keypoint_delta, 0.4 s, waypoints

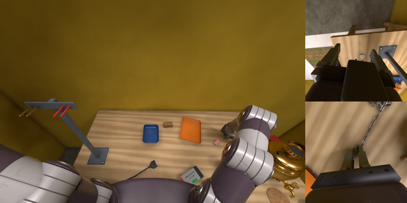R 534 755 429, 33 91 27, 64 0 -77, 19. L -496 620 108, 0 100 0, 29 0 96, 94. Base. Camera 1567, 0 70 72, 100 0 0

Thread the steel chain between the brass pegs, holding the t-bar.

R509475507474499538495517442 L500500500 B500500500
